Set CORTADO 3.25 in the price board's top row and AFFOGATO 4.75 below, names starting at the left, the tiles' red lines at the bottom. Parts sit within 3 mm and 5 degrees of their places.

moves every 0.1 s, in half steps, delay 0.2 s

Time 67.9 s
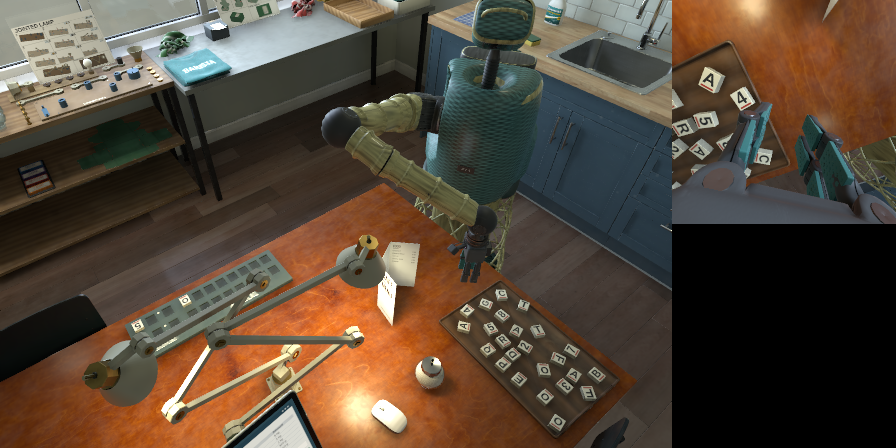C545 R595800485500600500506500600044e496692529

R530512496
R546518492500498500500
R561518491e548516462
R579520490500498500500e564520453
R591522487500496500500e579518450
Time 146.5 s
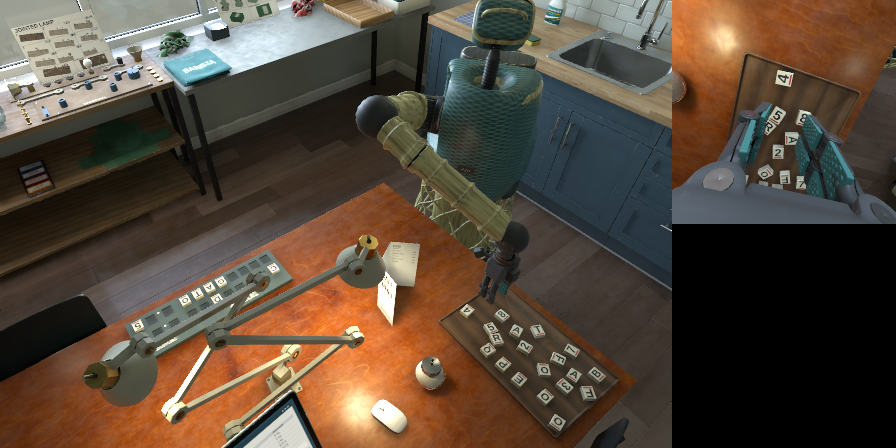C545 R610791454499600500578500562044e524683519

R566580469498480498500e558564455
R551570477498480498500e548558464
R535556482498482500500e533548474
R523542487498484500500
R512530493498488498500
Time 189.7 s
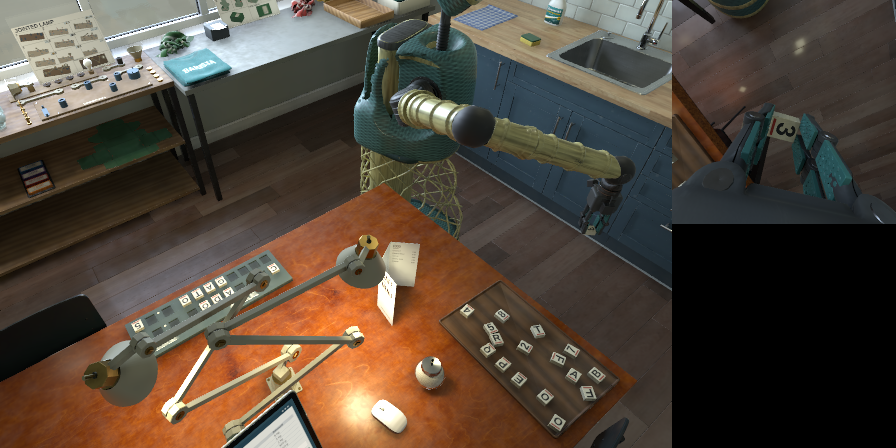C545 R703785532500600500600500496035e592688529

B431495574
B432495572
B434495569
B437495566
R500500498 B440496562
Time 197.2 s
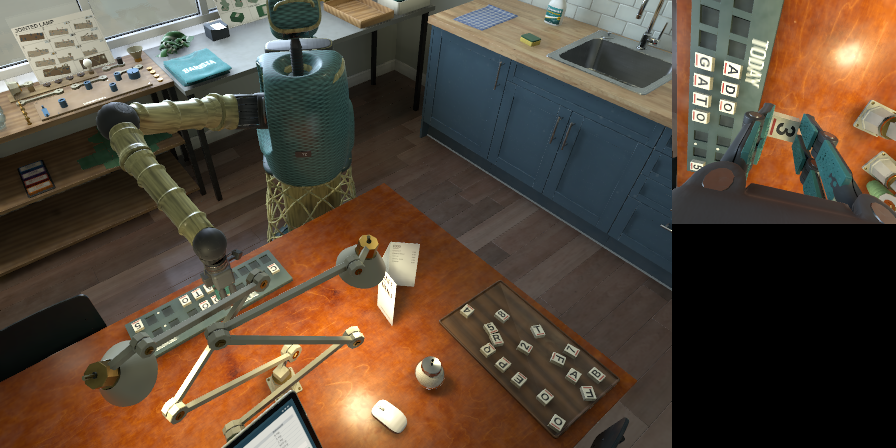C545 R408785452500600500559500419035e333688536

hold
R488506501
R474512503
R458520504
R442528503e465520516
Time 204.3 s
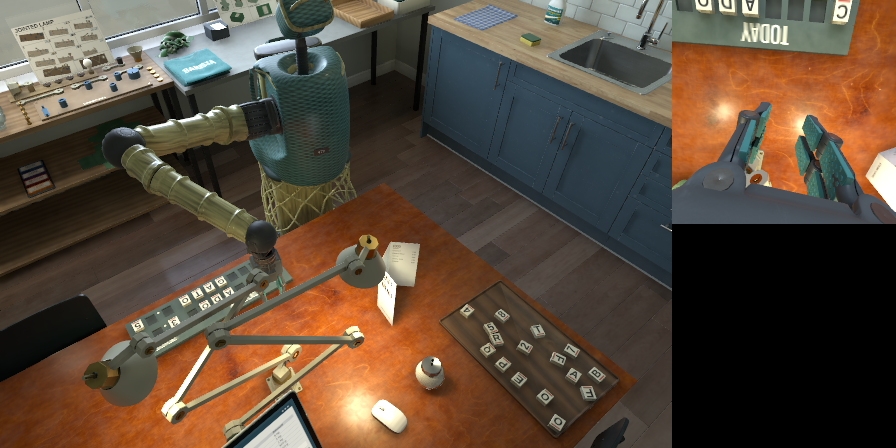C545 R442785457500600500591500542044e342697515

hold
hold
hold
hold
R504498502
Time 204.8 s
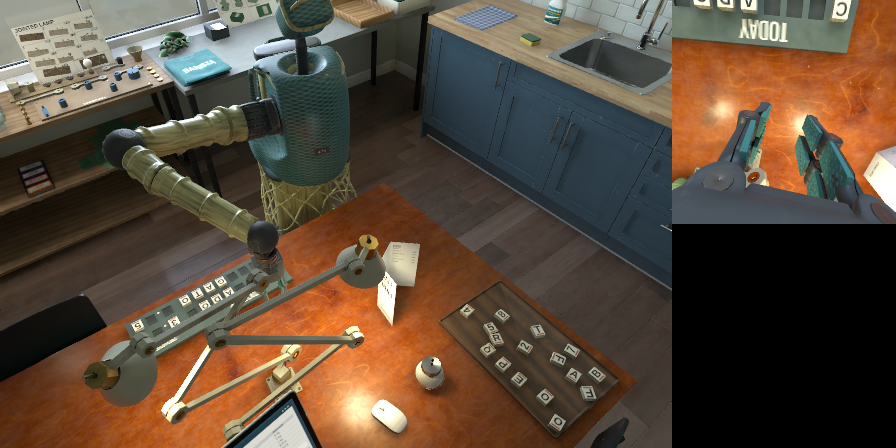C545 R442785457500600499591500542044e342697515

R516494509
R531488516500498500500
R549482525500496500500
R566476533500494500500e541478484
R584468544500494500500e553472481
R598460551500496500500e565462481
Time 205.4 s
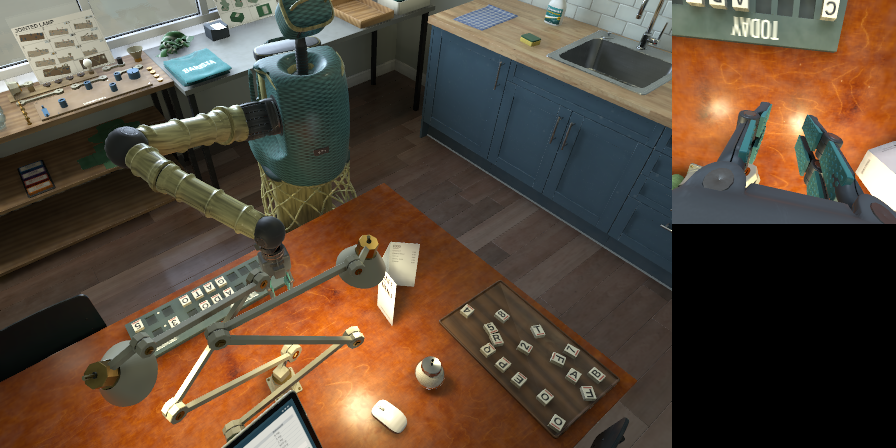C545 R450782461500600499590500544044e348693513

R601454553500496500500e573458484
R603454553500494500500e575460486
R602454549e579462486
R602452545502496498500e581462488
R604452541502494498500e585464490
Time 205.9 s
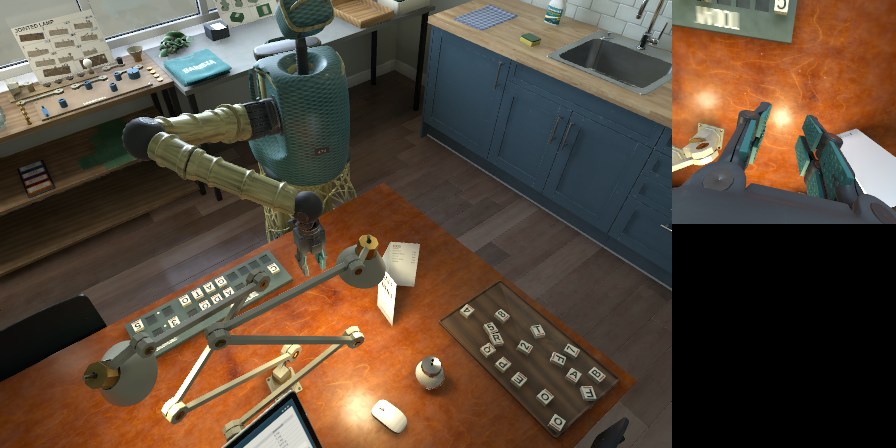C545 R477771475500600499588501548044e369682509

R608452536500494500500e590468493
R613454522500494500500e598474493
R614458508500496498500e600480493
R613470492500496498500e605492489
R613484478500496498500e609504488
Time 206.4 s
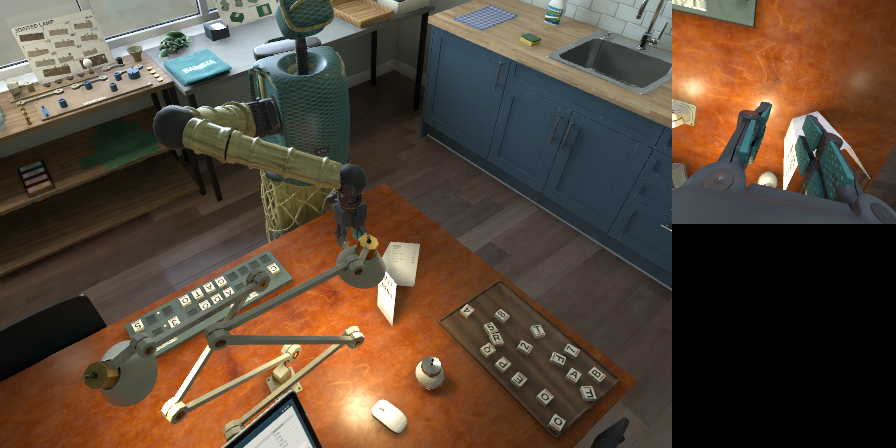C545 R507757484500600499585501552044e395673506

R616502468500496498500e613518488
R614520464498494500500e615530488
R610536466498494500500e611540488
R606550467498496498500
R602562471498496498500
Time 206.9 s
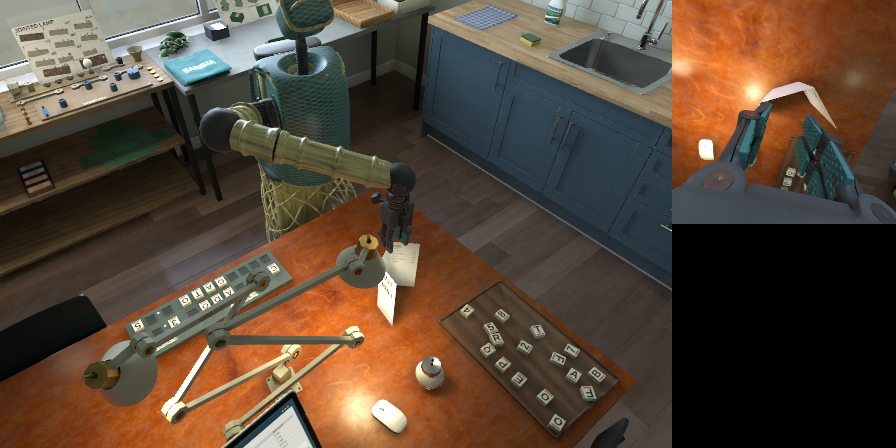C545 R539757477499600500583501556044e427679503

R597568475498494498500e600558497
R593574479498494498500e594566499
R589578481498496498500e594570503
R587584482496496498500e592572509
R583588484496494498500e589576513
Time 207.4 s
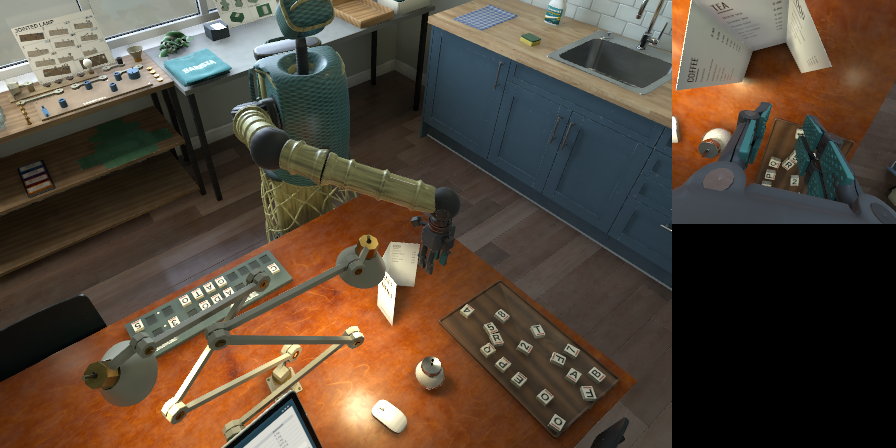C545 R566775470499600501580500560044e457696503

R577592484e587582517
R571594486498496498500e581582522
R557590489498494498500e569578522
R542578492496494500500e553566521
R528560493496496500500e535552516
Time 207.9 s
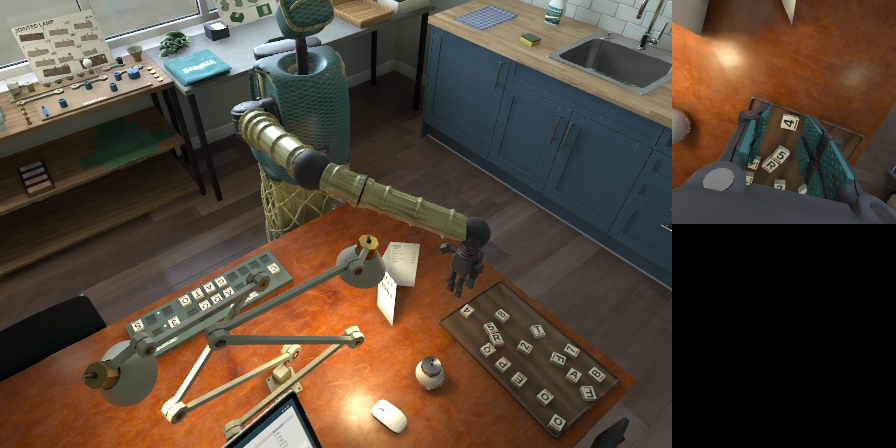C545 R588799467500600501577499564044e480719509

R516544495
R506532494498498498500
R502518498
R500510498498498500500
R500506500
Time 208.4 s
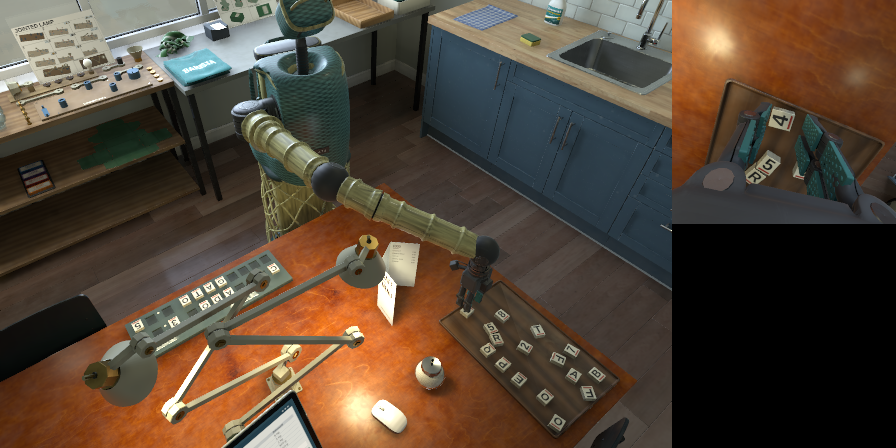C545 R594813465500600500575500566044e487728511

R500502500500500500500
hold
hold
R500500500
R500502500
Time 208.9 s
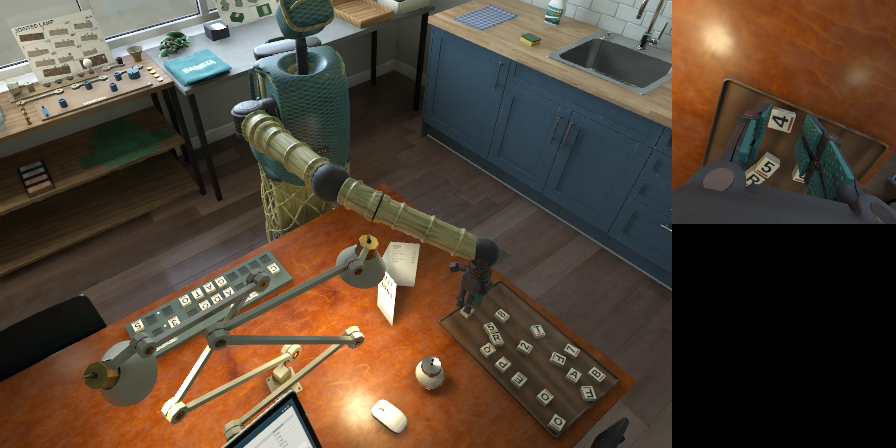C545 R594814465500600500575500566044e487729511

R498510496
R498518494
R500522496
R500520500
R500516500
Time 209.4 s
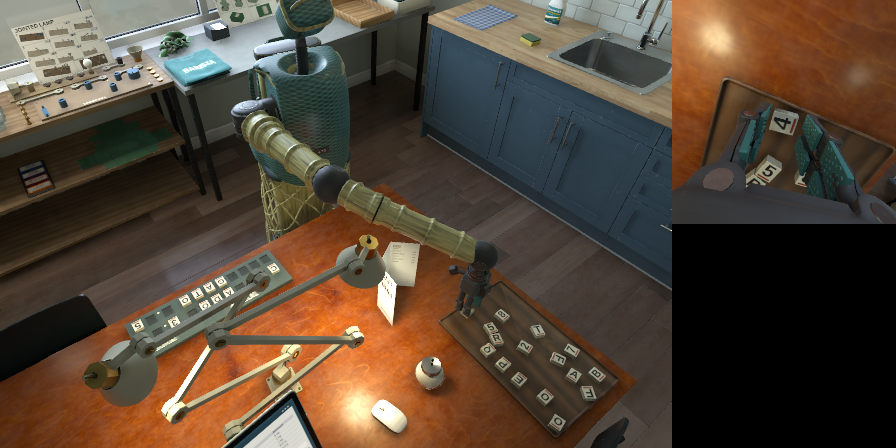C545 R594817464500600500575500566044e488731512

R500514500
R500512500
R500508502
hold
R500500500
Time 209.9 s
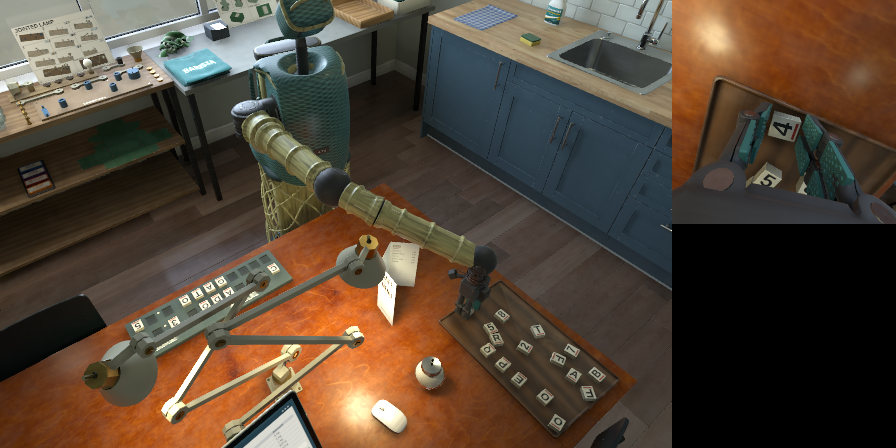C545 R594821464500600500575500566044e488733512

hold
hold
R500500502500500500478
hold
R500498500
hold
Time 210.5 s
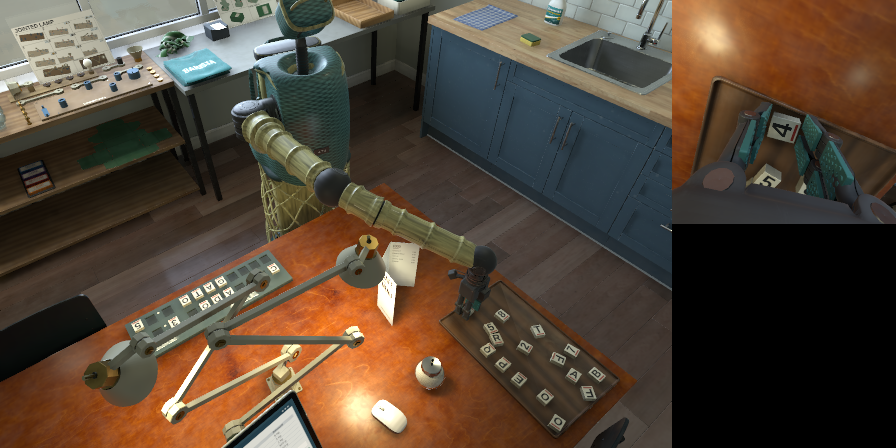C545 R594821464500600500575500566035e488733512

R500498500
R500490500
R500478500
R496462502500494500500
R490448503500488500500e481470487
R478432503500482500500
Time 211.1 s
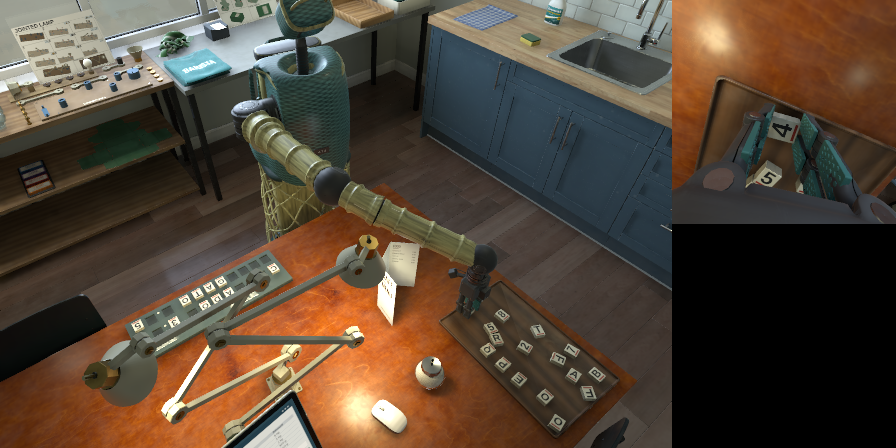C545 R594818464500600499574500567035e487730512

R466422506502476500500
R453410510502474500500
R441404513502472502500e425426474
R433404515502472502500e417428476
R425410516502474500500e413430478
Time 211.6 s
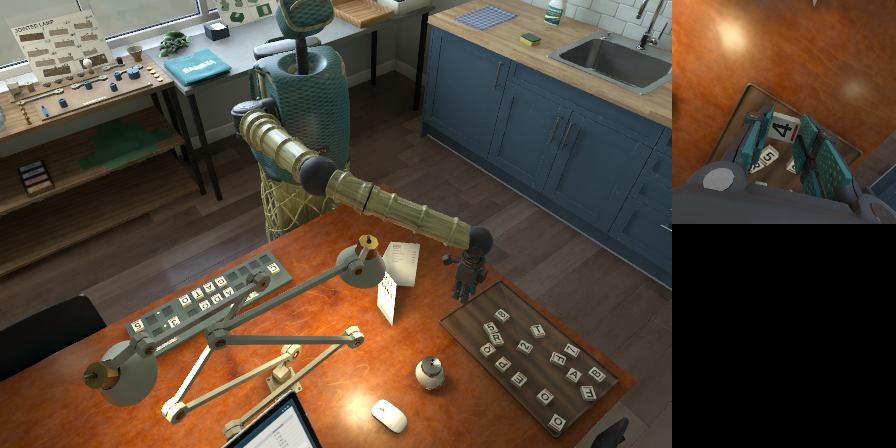C545 R585797466500600499559501581035e472712505

R419414518502474500500e409434479
R417418518502472502500e407440485
R413422520502472502500e406444489
R409428521502474502500e402450491
R405434523502474502500e400456495
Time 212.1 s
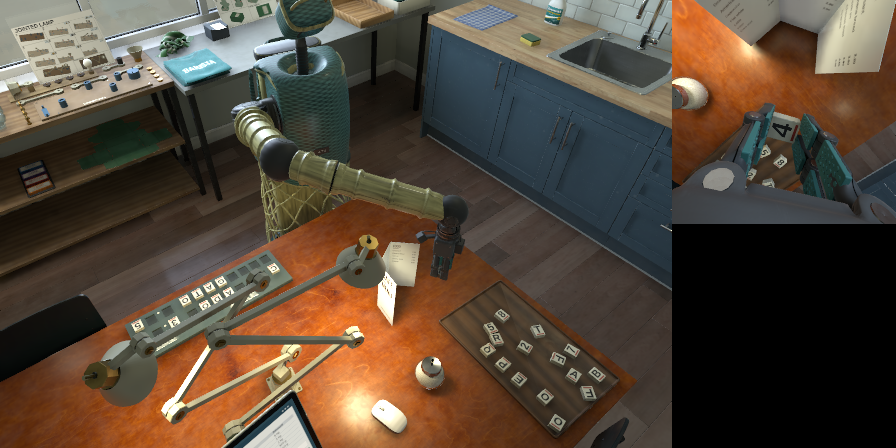C545 R564773471501600498536501593035e446693500

R401442525504474502500e398462497
R396450527504474502500e394470499
R394460529502474502500e390478500
R390478528502472502500e388490502
R387494526502472502500e386500502
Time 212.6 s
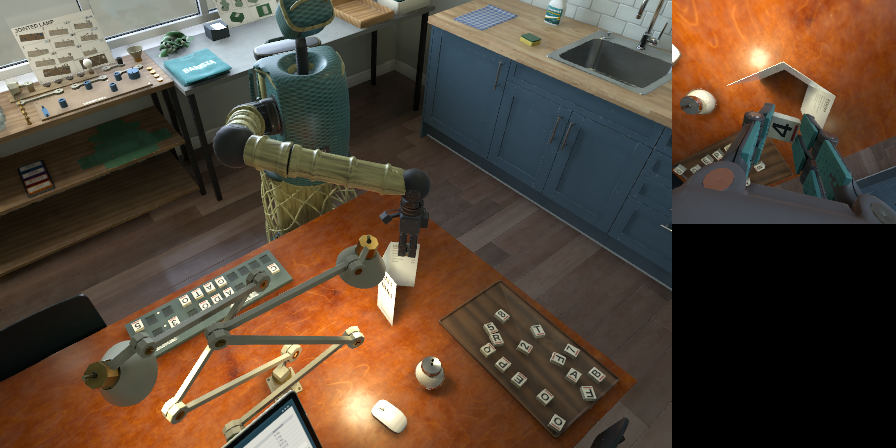C545 R536757478501600499511501599035e416683500

R387516520502474502500e388512502
R389534514502474502500e394522503
R394550503502474502500e400532503
R398558491502474502500e406544501
R403564479502474502500e412552501
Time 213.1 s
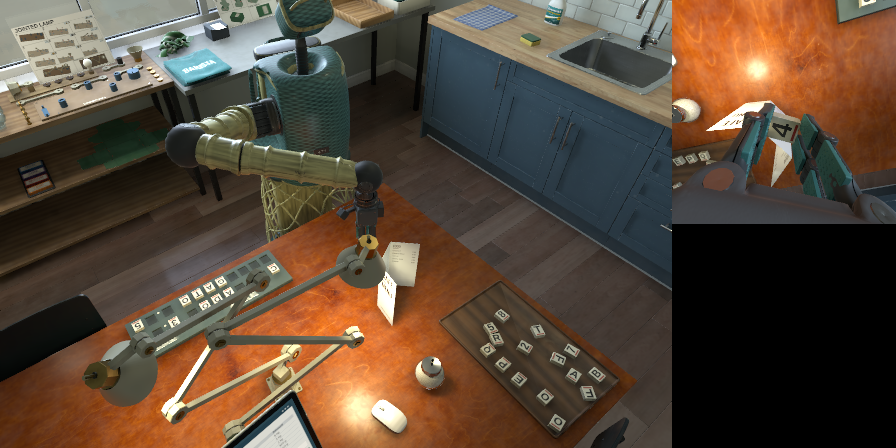C545 R506760484501600499485501599035e385687501

R405564469500474502500e418548506
R410564461500472502500e421544510
R412560455500472500500e427546512
R412560453500474500500e429546514
R410558451500474502500e433544517
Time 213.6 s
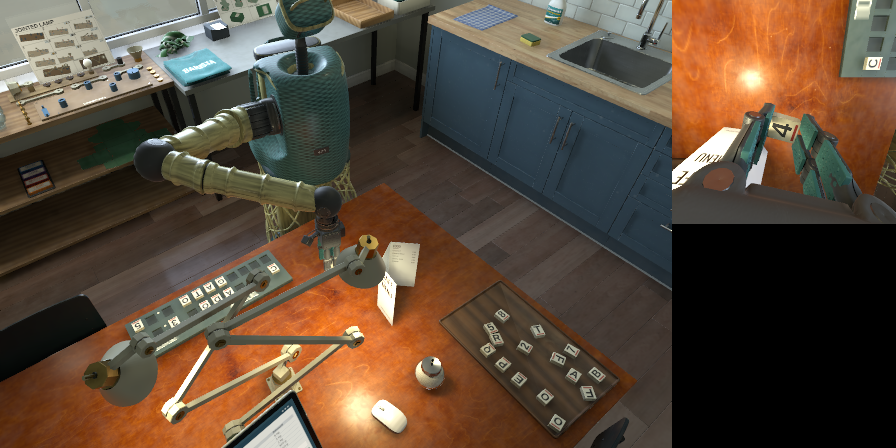C545 R479777476500600499460501592035e362701503

R410556451500474502500e437542519
R412554453500474500500e441540521
R422546460498474500500e447534521
R434538469498474502500e455528520
R447528479500478502500
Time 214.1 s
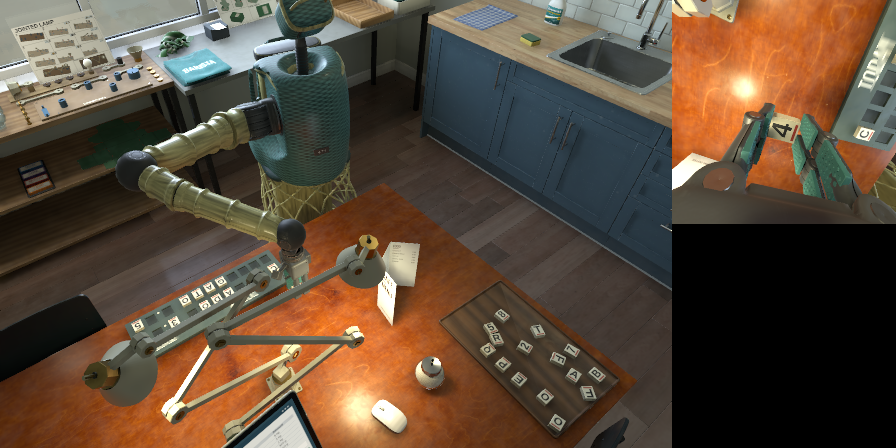C545 R455793462501600500438500579035e345712508

R461518488500480500500
R476510493498486500500
R486506495500492502500
R492502498500496502500
R496502500
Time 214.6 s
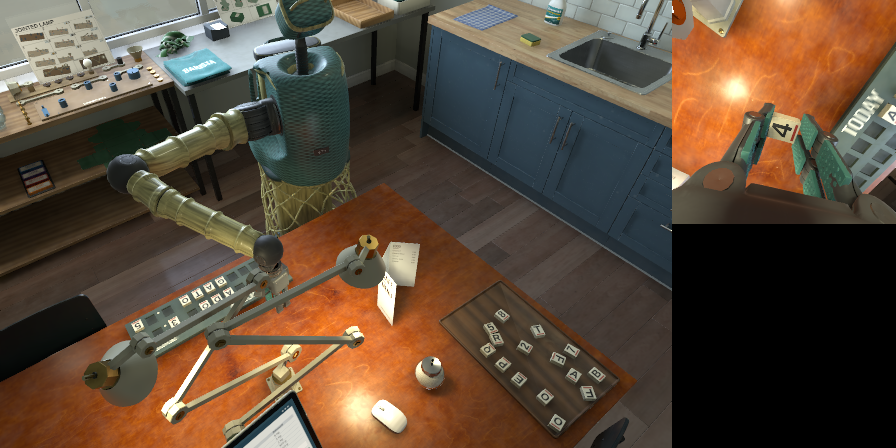C545 R443799458500600499425501566035e339716511

R498500500
hold
hold
hold
hold
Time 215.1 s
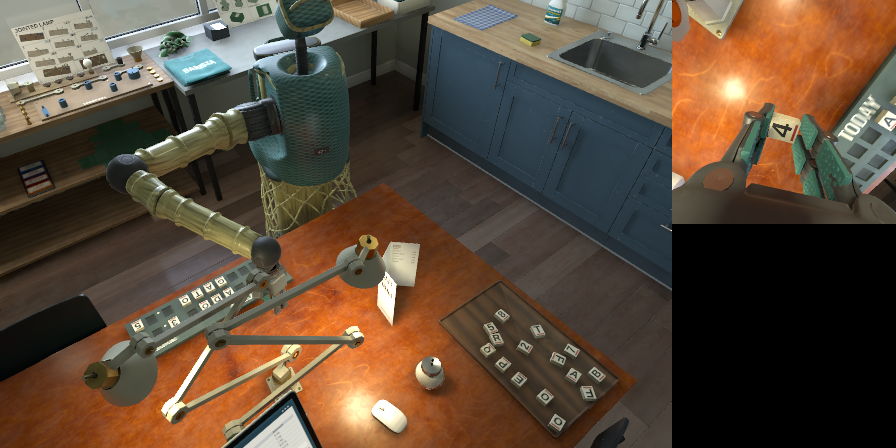C545 R442800457500600499424500565035e338716511

B500500490
B500500472
R496498502 B500500456
R494498504 B500500447
B500500445
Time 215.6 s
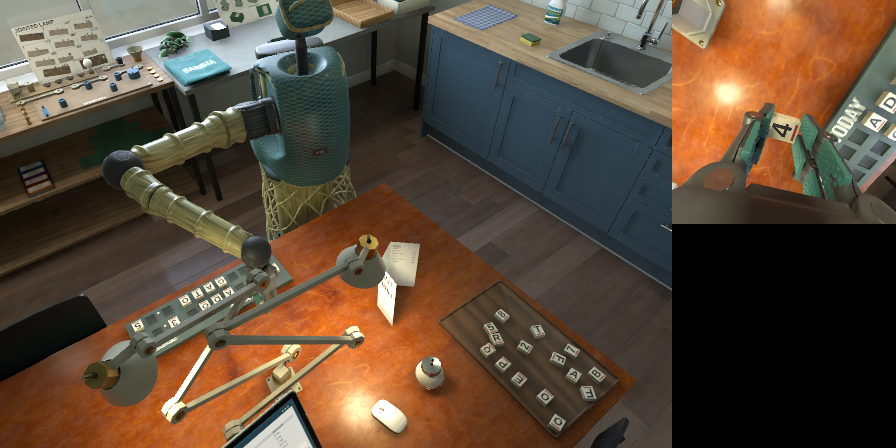C545 R427800459499600500430500571035e328716521

B500500452
B500500466
B500500484
R506500498
hold
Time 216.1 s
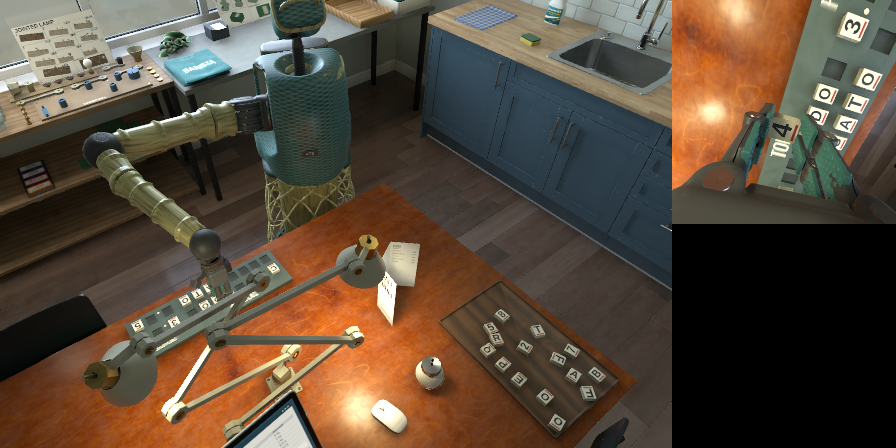C545 R398800466500600499441501581035e309716542

hold
hold
hold
hold
hold
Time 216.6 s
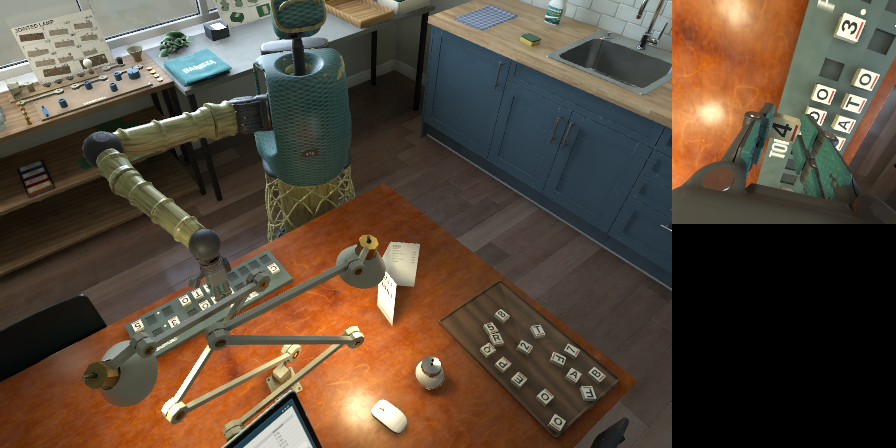C545 R398800465500600500441500581035e309716541

hold
R486502501
R466506502
R446508503
R430510504
R410510505e453524554
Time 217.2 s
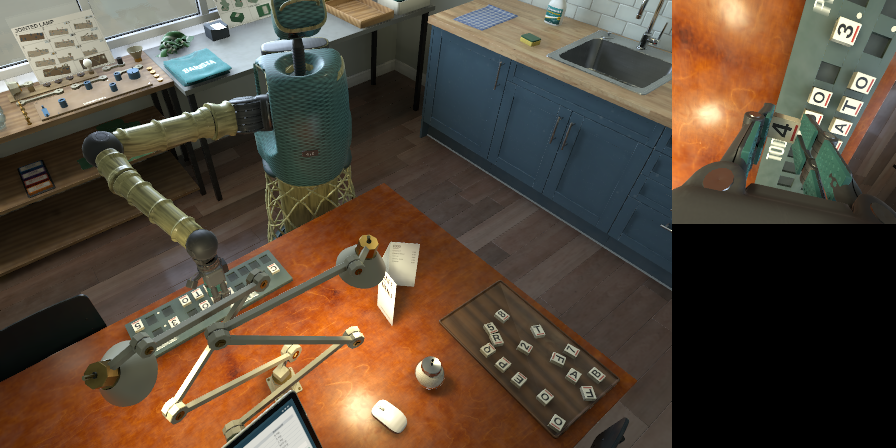C545 R393801465500600499441500581035e306717545

R394508507e449532561
R386504506e448530567
R388504506e457528562
R404510507
R422516506
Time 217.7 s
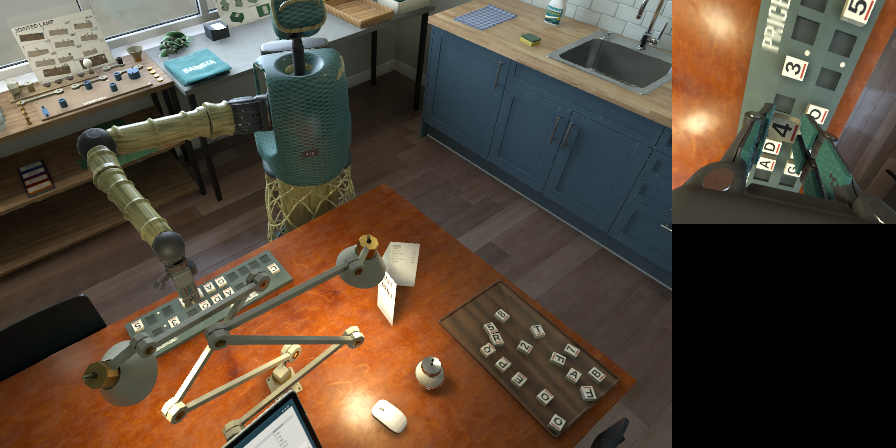C545 R365803467500600499441501581035e292725562

R446524503
R466530502
R484526501
R494518500
R500510500
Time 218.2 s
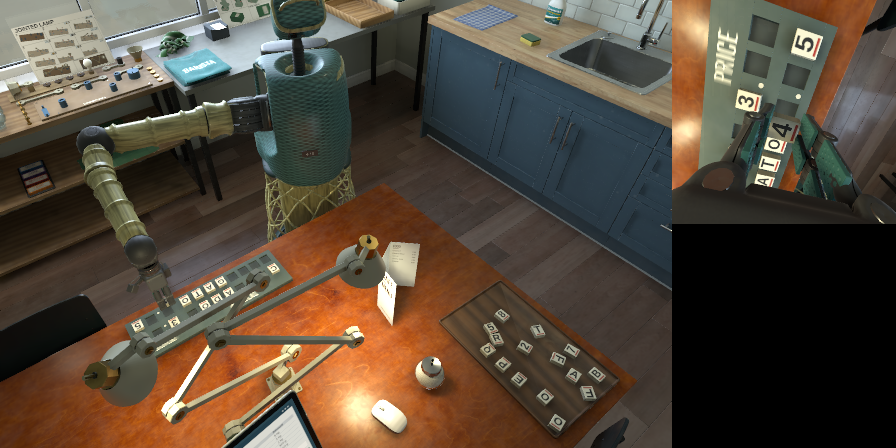C545 R349810468500600500441500581035e288729569

R502506500
hold
R502500500
hold
hold
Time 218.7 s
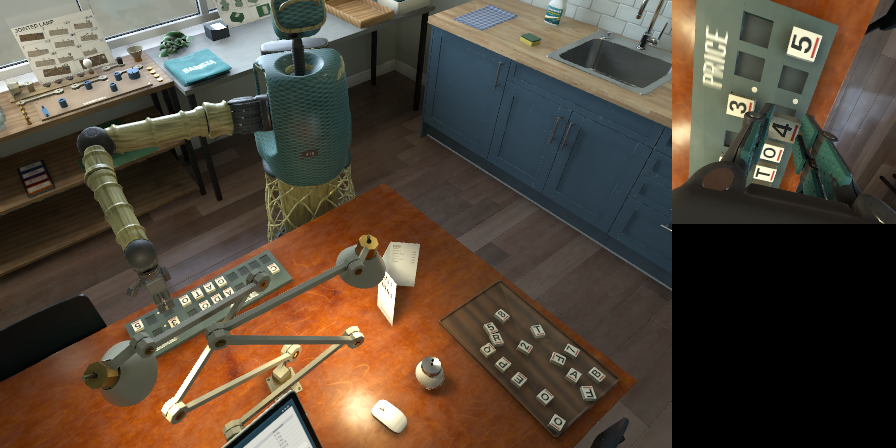C545 R348812468500600499441500581035e288729569

R500510496
R500522492
R500524494
R500522500
R500516502
R502510500
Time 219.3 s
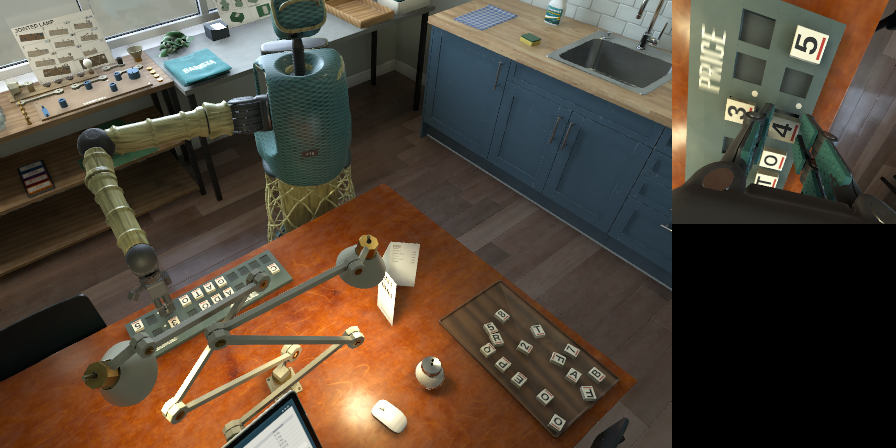C545 R348817466500600500441500581035e289729567

R502508500
R502508500
hold
hold
R502502500500500500510
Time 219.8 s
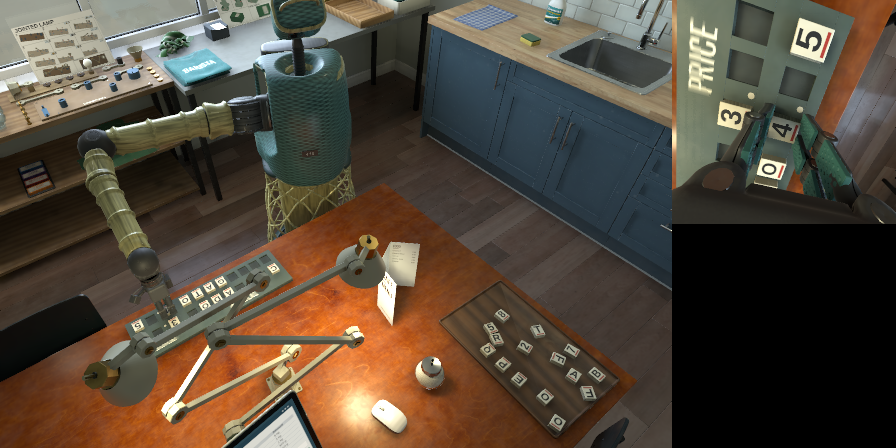C545 R348820466500600499441500581035e290729566

R500502500500500500506
hold
hold
R502492502
R502484502
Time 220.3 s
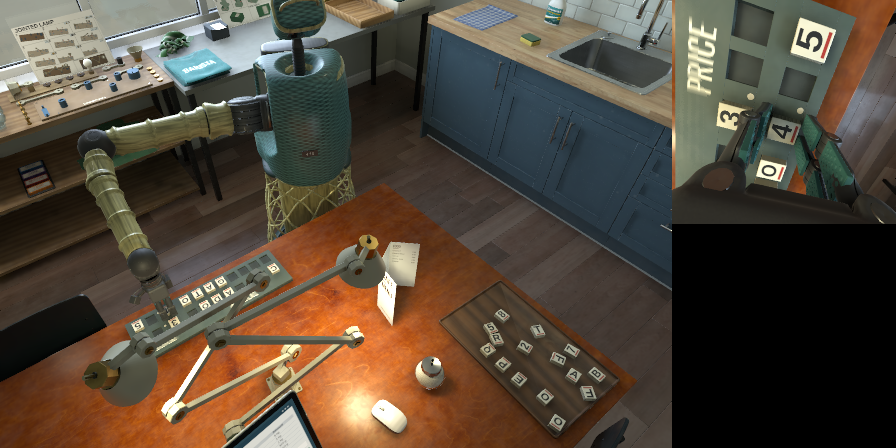C545 R348820466500600499441500581042e290730566

R506472502500498500500
R516458507500494500500
R527444515500490500500e498496506
R537434524500486500500e495496510
R547424528502484500500
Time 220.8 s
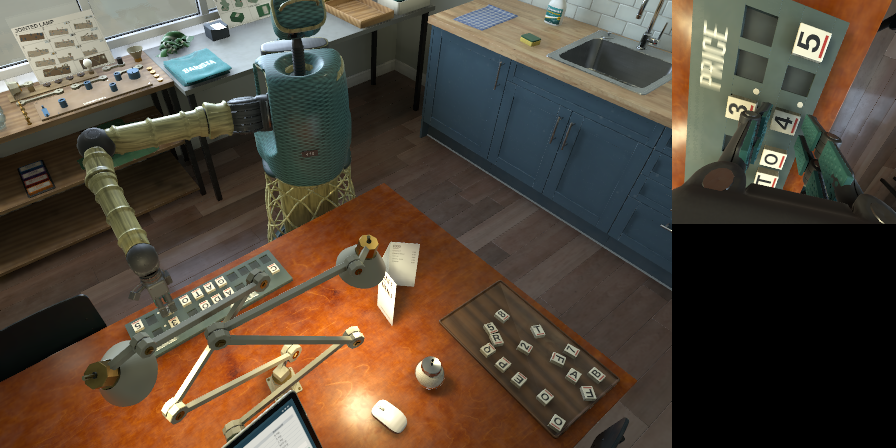C545 R350813468500600499438501579042e289728568

R554412533502484500500
R560406535500484500500
R562404535500484500500
R562404535502482500500
R562404535502482500500e513472487
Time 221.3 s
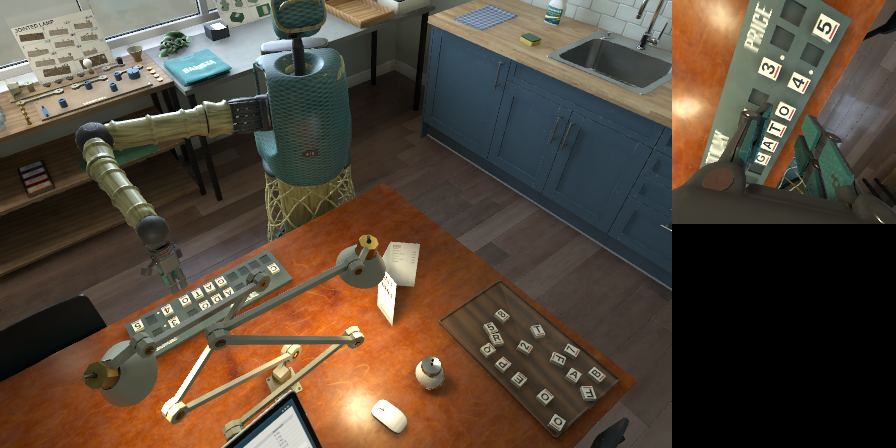C545 R364790476500600498427501568042e289723570

R562406535502484500500e513470487
R562406537502484500500e517464483
R566408537502482500500e521458479
R570414540502482500500e523458477
R570424540502484500500
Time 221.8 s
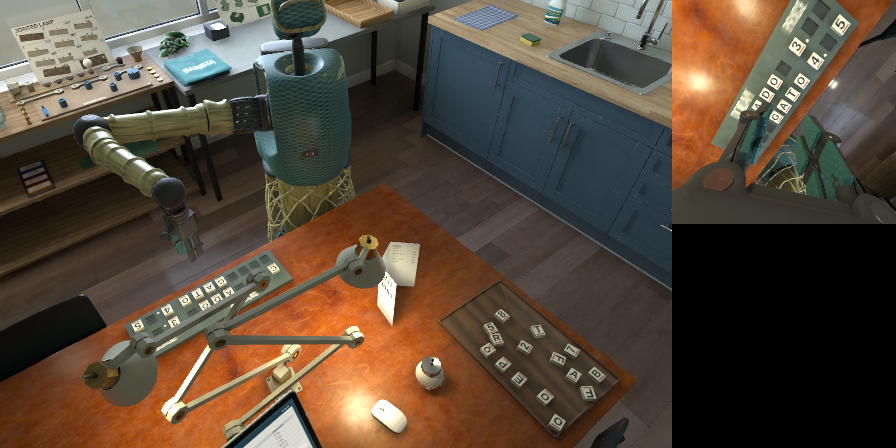C545 R380763486500600498417501556042e292714566

R564440537502484500500
R552452531502484498500
R539464522502486498500
R525472513502488500500
R516482509502492500500
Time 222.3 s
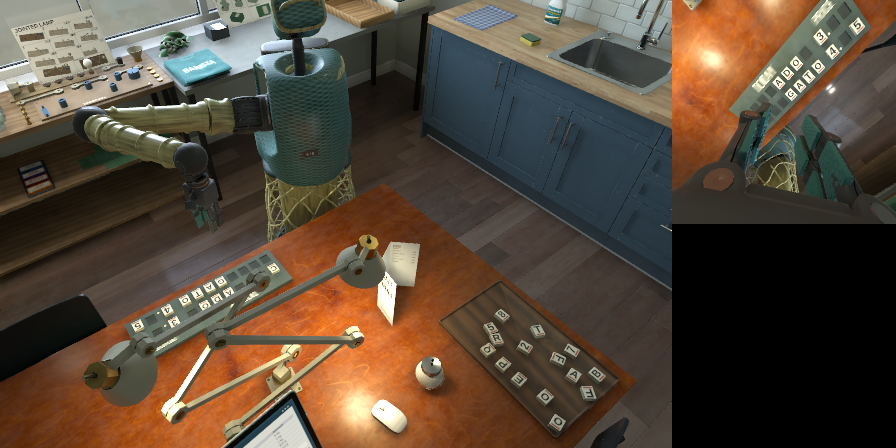C545 R397746496500600499409500542042e298704561

R510490507
R506494502
hold
R502498500
R502500502500498500500
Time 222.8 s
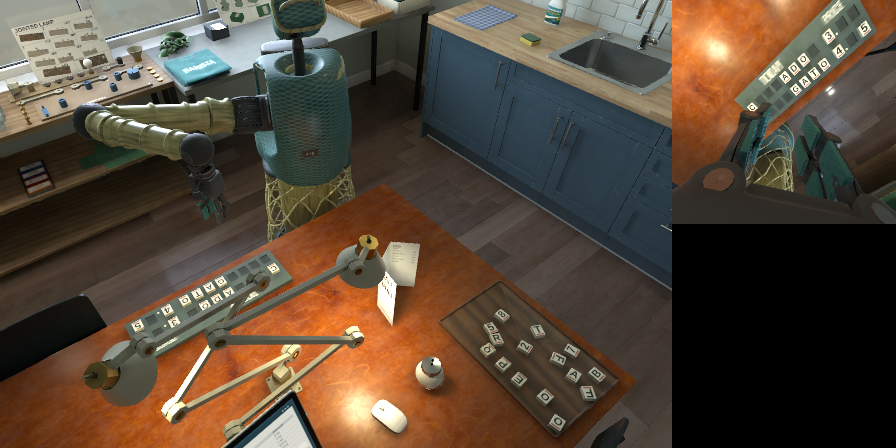C545 R400742498500600500407500538042e299702560

hold
hold
B500500502
B500500511
B500500523
